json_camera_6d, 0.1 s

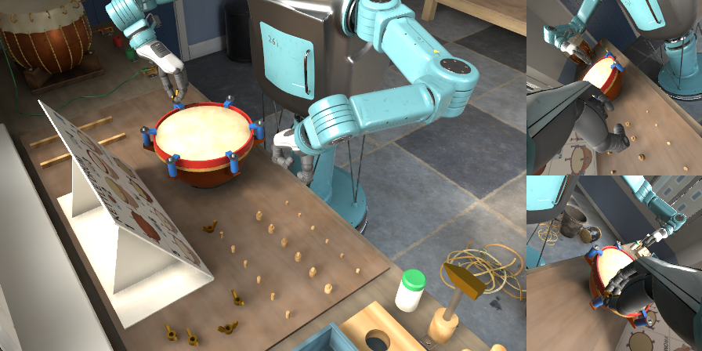R -221 -204 1164, 5 77 64, 80 35 -49, 8, tips 14 34 124, 23 56 125, 7 58 125. L 58 -3 946, 0 74 67, 64 51 -57, 19, tips 17 -23 107, 17 -70 108, 6 -44 74. Base. Camera 790, -1 -75 -67
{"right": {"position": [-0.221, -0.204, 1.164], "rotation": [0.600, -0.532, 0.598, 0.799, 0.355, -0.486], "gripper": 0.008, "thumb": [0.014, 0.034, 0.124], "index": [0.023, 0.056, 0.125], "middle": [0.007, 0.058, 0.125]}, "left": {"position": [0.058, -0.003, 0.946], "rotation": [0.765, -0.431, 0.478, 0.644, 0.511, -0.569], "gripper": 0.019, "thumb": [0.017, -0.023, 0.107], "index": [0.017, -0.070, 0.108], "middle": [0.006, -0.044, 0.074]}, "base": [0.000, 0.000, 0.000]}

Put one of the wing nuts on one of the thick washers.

{"right": {"position": [-0.221, -0.203, 1.165], "rotation": [0.599, -0.533, 0.598, 0.799, 0.355, -0.485], "gripper": 0.000, "thumb": [0.014, 0.036, 0.124], "index": [0.023, 0.055, 0.125], "middle": [0.007, 0.056, 0.125]}, "left": {"position": [0.058, -0.003, 0.946], "rotation": [0.765, -0.432, 0.478, 0.644, 0.509, -0.571], "gripper": 0.018, "thumb": [0.017, -0.023, 0.107], "index": [0.017, -0.070, 0.108], "middle": [0.006, -0.043, 0.073]}, "base": [0.000, 0.000, 0.000]}
